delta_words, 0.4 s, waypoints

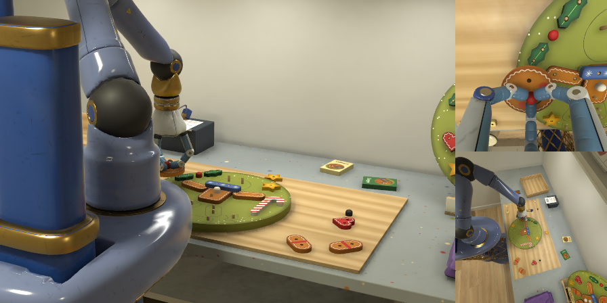R -135 578 1682, 0 100 0, 53 0 -85, 11, tips 0 -13 132, 12 7 132, -12 6 132. Base. Camera 650, 0 30 95, 100 -2 0

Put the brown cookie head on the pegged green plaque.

R right 105 away 6 cw 30 tipright 1 close 11t500503498i496498497m504498497 B500500500
